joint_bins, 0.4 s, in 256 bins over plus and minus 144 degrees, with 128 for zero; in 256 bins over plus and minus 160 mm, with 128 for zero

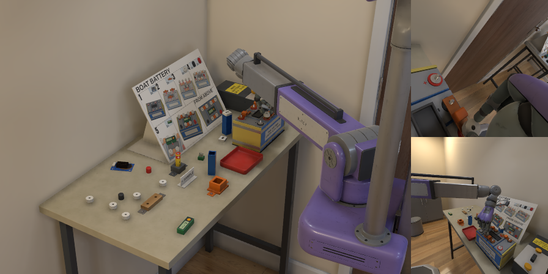R joints 39 89 202 -32 -108 118, 484 -476 137, 1 -1 -100, -95 -32 -1, 0, tips 15 33 121, 16 63 122, 7 33 75, -8 30 68, -17 31 61. Torso joints 697. Base. Camera -220 1504 1245, 37 -78 -50, -90 -44 0

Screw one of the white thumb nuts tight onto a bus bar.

129 128 136 130 125 133 27 127 119 129 127 136 130 128 129 135 128 129 137 127 129 134 128 128 128 128
